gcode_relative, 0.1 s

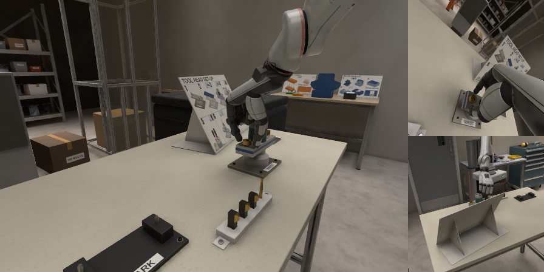R 524 -495 108, -7 -18 -98, 88 -48 2, 22, tips 19 37 177, 22 97 178, 9 63 95, -14 57 85, -31 58 77. Base. Camera 417 90 296, 36 -88 -30, -93 -38 0

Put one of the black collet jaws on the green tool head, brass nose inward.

G91 G1 X0.0 Y0.0 Z0.0 A0.0 B0.0 C0.0 S19.4
M100 (index) -0.5 -1.0 0.0
M100 (middle) 0.7 -1.6 0.7
M100 (ring) 0.0 -0.9 1.3
M100 (little) 0.4 -2.1 3.8
